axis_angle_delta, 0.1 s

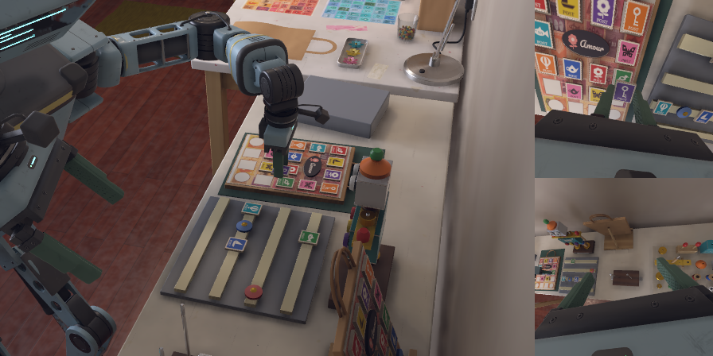R 610 -209 452, 54 36 -76, 50 -87 -5, 110. L 463 426 67, -1 1 -100, 30 -95 -1, 33. Base. Camera 1055 -569 951, -42 66 -62, 85 53 -1

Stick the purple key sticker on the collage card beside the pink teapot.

right position: 0.0 0.0 0.0
left position: -2.8 4.2 0.1; rotation: 0.40 0.53 0.75 0.7; gripper: 2.7
base: 0.0 0.0 0.0
